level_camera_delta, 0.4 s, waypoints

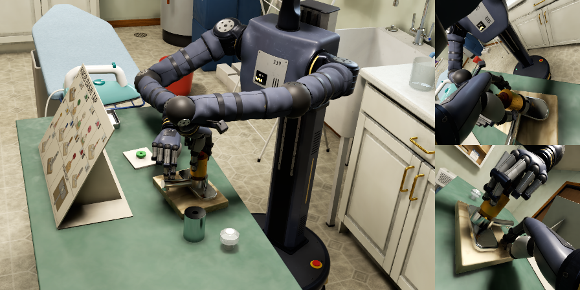R -79 884 1351, -5 85 -52, -7 -52 -85, 0, tips 16 48 121, 24 52 126, 6 51 125, -10 41 63, -21 40 57. L 2 812 1320, -1 100 1, -37 0 -93, 49, tips 15 -14 125, 24 -79 126, 6 -79 125, -10 -41 65, -21 -39 60. Camera 919, 3 50 87, 100 -6 0

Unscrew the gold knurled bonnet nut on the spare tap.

R498517499503500499500t500499500i498494498m499493498r500500499l500500500 L498501497499507499501t500501500i500500500m500501500r500500500l501500499
